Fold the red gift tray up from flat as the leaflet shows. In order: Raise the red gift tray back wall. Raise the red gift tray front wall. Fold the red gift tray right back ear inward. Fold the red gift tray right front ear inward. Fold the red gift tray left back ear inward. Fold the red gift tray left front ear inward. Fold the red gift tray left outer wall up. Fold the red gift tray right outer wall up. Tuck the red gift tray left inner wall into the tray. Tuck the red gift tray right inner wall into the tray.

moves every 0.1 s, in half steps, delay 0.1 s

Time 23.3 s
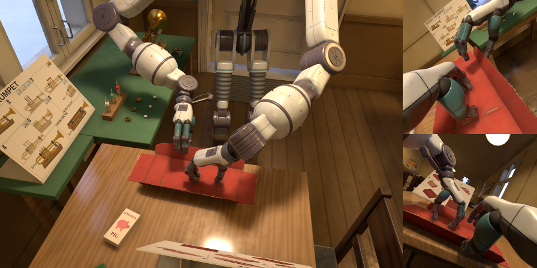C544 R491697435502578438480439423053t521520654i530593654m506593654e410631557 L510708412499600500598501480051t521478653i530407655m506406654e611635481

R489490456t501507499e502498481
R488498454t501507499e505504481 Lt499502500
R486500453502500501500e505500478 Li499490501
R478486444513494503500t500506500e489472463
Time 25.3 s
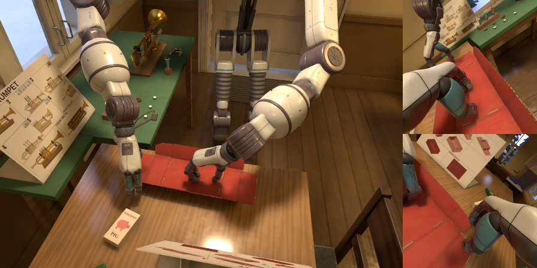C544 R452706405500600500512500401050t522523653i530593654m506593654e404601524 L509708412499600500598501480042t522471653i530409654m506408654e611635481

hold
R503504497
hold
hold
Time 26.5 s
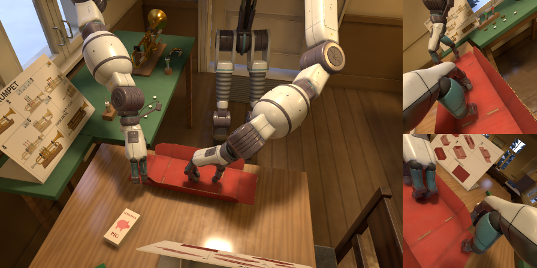C544 R457703416501600493515493401050t522523653i530593654m506593654e399599533 L509708412499600500598501480042t522471653i530409654m506408654e611635481

R535498523490494497500i500500501
R539502516490494497500
R542504505488492498500e502514507
R544508497488492498500e506520499
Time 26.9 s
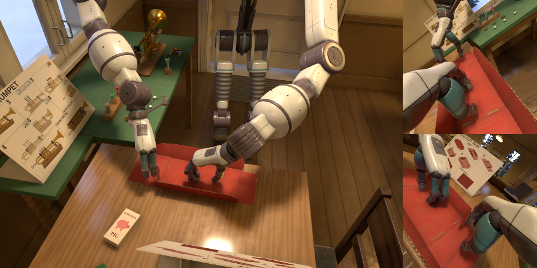C544 R464702419503599485519485403050t522523653i530594655m506593654e399601537 L509708412499600500598501480042t521471653i530409654m506408654e611635481

R533504491487494497500i500499500
R494488508483502496500
R455472531478512498500e476478562
R444474550476516498500e471466569
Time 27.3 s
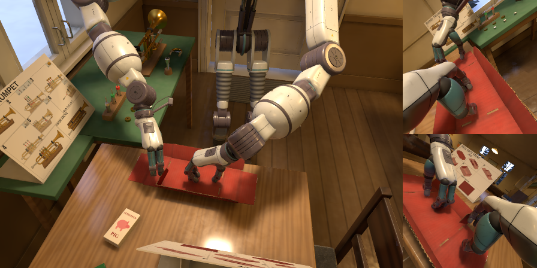C544 R464700421503596473517473405050t522523653i530593655m506593654e397602543 L509708412499600500598501480042t522471653i530409654m506408654e611635481

R458482556476516498500e477476564
R473496566477514500500e483486563
R484498577477516500500e485486560
R501506588474516500500e491496552
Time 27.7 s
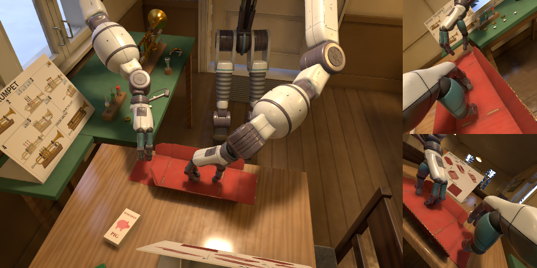C544 R457696434500590457506457410050t522523653i530593655m506593654e393597556 L509708412499600500598501480043t522472653i530409654m506408654e611635481

R521520589470518499500e503526541
R537526563467522499500
R548534523467524499500
R544530484473520499500
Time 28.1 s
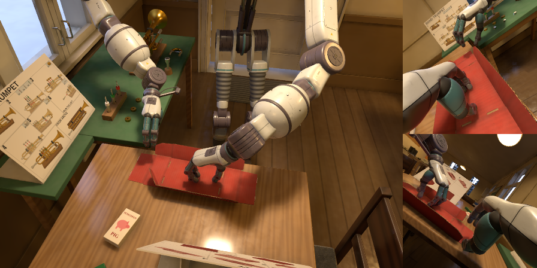C544 R463699446494579439494438421050t522523653i530593655m506593654e396608563 L509708412499600500598501480043t521472653i530409654m506408654e611635481

R520516462483510499500
R498502455494500501500
R494490454500494500500
R498486455500492500500
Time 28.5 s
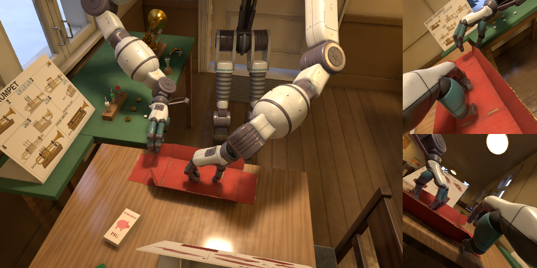C544 R466700438493574433491433426050t522523653i530593655m506593654e400617561 L509708412499600500598501480043t521472653i530409654m506408654e611635481

R504488457500492500500
R512492456500490500500t499500500
R520494459502490501500
R526494464502488501500
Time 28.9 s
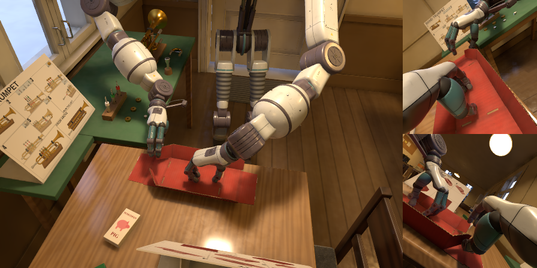C544 R468697430496574433497433426050t521522653i530593655m506593654e401618558 L509708412499600500598501480043t521472653i530409654m506408654e611635481

R534496471501488498500e506508479
R539500477501488498500e508510481
R543504485500488500500e508514486
R537492486504490501500e504500485
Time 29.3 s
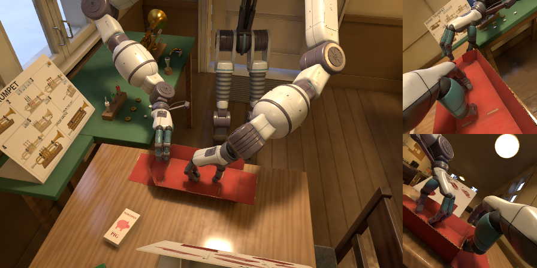C544 R476696425502574433503433426050t521522653i530593655m506593654e403620554 L509708412499600500598501480043t521472653i530409654m506408654e611635481

R523464478518494499500t501501500e488468473
R512438463530496501500t501501501e479440460
R511446468537496502500e480436451
R514464473540498504500t501500500 L507516501500498497500
